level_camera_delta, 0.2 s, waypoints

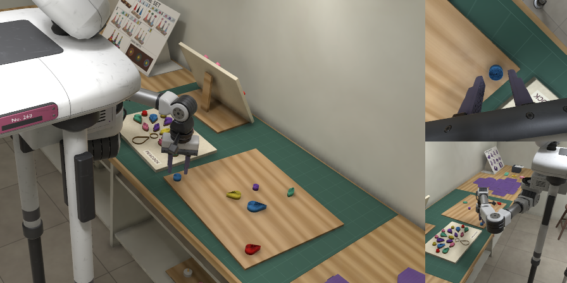R 3 992 1321, 0 100 0, -100 0 0, 39. Base. Camera 1843, 6 55 83, 99 -11 0

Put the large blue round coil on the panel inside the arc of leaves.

R500507500 B500500500
